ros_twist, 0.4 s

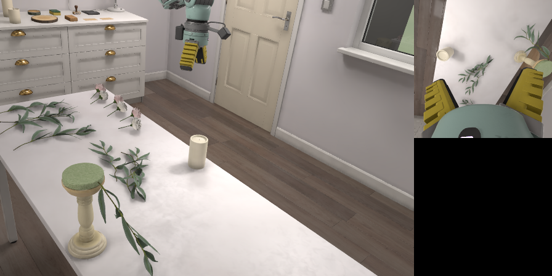R 253 -331 454, 2 -11 -99, -23 -97 11, 87. Camera 323 -1352 773, -1 88 -47, 99 6 11

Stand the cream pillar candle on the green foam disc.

twist: {linear: {x: 0.037, y: -0.039, z: -0.034}, angular: {x: -0.31, y: -0.09, z: -0.63}}
gripper: {position: 0.087}
